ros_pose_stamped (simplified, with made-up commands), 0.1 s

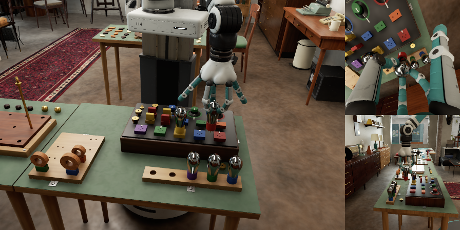R 541 350 229, 1 -1 -100, 96 28 0, 35, tips 0 -25 145, 99 -32 141, 15 21 146, -15 21 146, -100 -33 140. Base. Camera 1265 424 633, -82 -23 -53, -29 96 3
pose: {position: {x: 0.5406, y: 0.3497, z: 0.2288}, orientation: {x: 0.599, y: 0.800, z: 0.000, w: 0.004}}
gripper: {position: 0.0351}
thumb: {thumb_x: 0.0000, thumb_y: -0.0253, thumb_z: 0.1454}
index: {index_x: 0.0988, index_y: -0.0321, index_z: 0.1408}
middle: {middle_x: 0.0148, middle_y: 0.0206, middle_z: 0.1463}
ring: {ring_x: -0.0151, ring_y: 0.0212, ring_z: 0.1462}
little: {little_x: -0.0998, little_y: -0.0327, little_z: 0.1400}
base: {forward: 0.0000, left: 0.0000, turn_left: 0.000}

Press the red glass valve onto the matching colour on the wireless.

pose: {position: {x: 0.5146, y: 0.3711, z: 0.2295}, orientation: {x: 0.599, y: 0.801, z: -0.001, w: 0.001}}
gripper: {position: 0.0204}
thumb: {thumb_x: 0.0000, thumb_y: 0.0033, thumb_z: 0.1271}
index: {index_x: 0.1000, index_y: -0.0322, index_z: 0.1402}
middle: {middle_x: -0.0013, middle_y: -0.0018, middle_z: 0.1309}
ring: {ring_x: 0.0002, ring_y: -0.0003, ring_z: 0.1313}
little: {little_x: -0.1000, little_y: -0.0329, little_z: 0.1402}
